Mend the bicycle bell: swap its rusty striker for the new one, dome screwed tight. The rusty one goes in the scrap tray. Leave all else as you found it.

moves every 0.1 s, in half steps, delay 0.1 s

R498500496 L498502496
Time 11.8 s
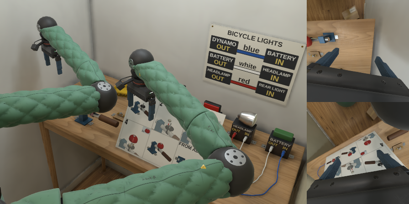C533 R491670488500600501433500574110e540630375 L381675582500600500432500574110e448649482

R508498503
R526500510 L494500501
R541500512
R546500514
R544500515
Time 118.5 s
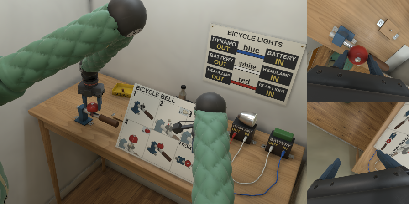C533 R540670419500600500481500598110e507629296 L433704543500600500596500471057e469563459

L498502506501612498500e504508505
L498502506499612497500
L499502504499616497500e499504512
L499502504499620497500
L499502504499618497500e498500513
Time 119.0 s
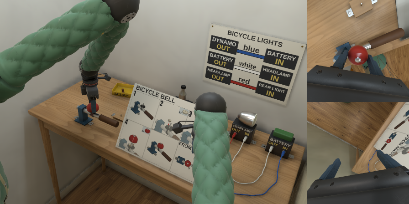C533 R540670419500600500481500598110e507629296 L433704543499600500524500403057e463555465

L499502504499618497500
L499502504501618498500
L498500503501608498500e495500518
L499500502499564497500
hold
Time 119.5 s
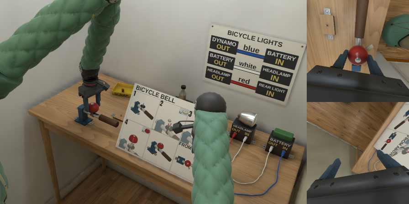C533 R540670420500600500481500598110e507629296 L433705543499600500431500428057e453545474

L499500502
hold
L499500502501498498510
L499500502501486498508
L499500502500468500500
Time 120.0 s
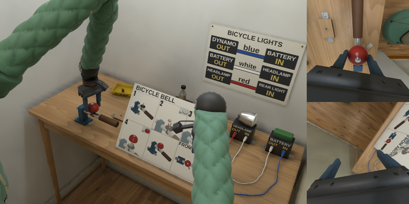C533 R540670420500600500481500598110e507629296 L433705543500600499429500430065e451543476

L496500502500432500500
L496500499502400501500
L496498499503386499500
L496500499501386498500
L494500501500384500500e561578452
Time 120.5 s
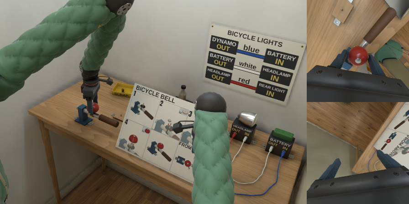C533 R540670420500600500481500598110e507629296 L433704543500600500496500400065e459551468

L496500502500382500500
L496500502500384500500
L496500499500384500500e548570458
L496500499500386500500
L496500502500388500500
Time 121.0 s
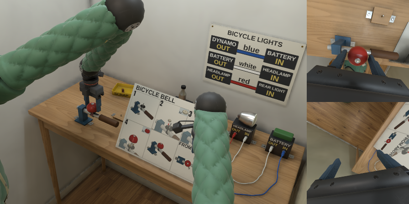C533 R540670420500600500481500598110e507629296 L433704543500600500586500449065e467560462

L494502501500388500500e539562464
L497500501500390500500
L494500501502388501500e532556466
L496500502500390500500
L497500501500390500500
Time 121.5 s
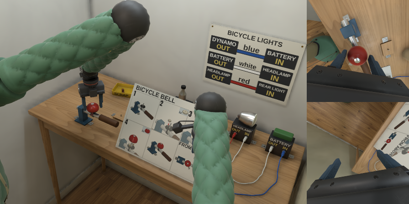C533 R540670420500600500481500598110e507629296 L433704543500600500589500546065e471567457

L496502499500388500500e531558468
L496502499500390500500
L496500502500388500500e525550474
L496500502500390500500
L494500501500388500500e523548472
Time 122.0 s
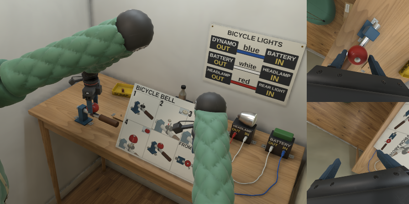C533 R540670420500600500481500598110e507629296 L433704543500600500507500600065e474572454

L494500501500390500500
L496500502500388500500e522546474
L497500501500388500500
L496502499500390500500e520544475
L494502501500390500500
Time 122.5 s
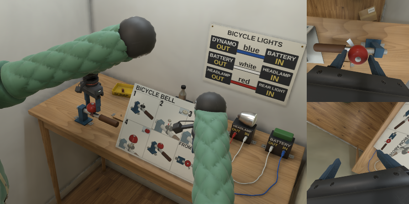C533 R540670420500600500481500598110e507629296 L433704543500600500418500558065e476576452

L496500502501404498460
L496500502501450498460
L496500499500506500460e510526485
L497500501500562500490
L497502501498594499490
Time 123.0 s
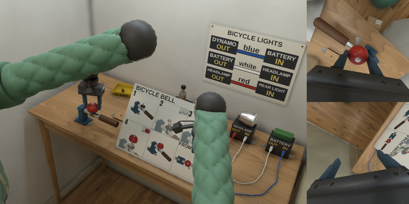C533 R540670420500600500481500598110e507629296 L433704543500600500402500520056e477578451

L497502501500608500490e510522490
L497502501500610500500
L496502502500612500500e508518491
L496502502500614500500
L496502502500614500500
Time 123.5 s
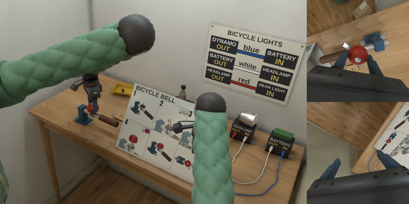C533 R540670419500600500481500598110e507629296 L434705543500600500463500593056e476575453

L496502502500616500500e507518493
L495502504500614500500
L495502504500614500500
L495502504500616500500e506516494
L495502504500614500500
